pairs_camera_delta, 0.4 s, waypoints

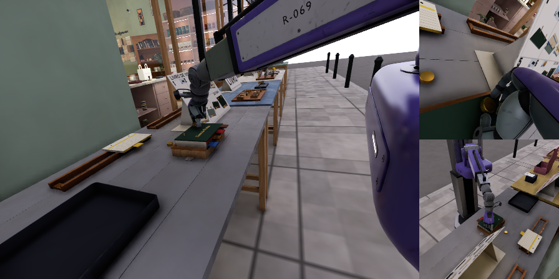R -54 -58 777, 11 92 37, -31 -32 89, 15, tips 17 24 104, 17 71 105, 7 36 86, -8 31 78, -18 32 70. Base. Camera 1107, -12 -91 -39

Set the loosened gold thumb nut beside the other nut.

position x=-1 y=+1 z=-2 rotation rx=+6.5 ry=+45.8 rz=+18.4 grip=-1 thumb thumb_x=-1 thumb_y=-1 thumb_z=+0 index index_x=+0 index_y=+0 index_z=+0 middle middle_x=+0 middle_y=+0 middle_z=+0 ring ring_x=+0 ring_y=+0 ring_z=-1 little little_x=+0 little_y=+0 little_z=+1 | base forward=+0 left=+0 turn_left=+0.0
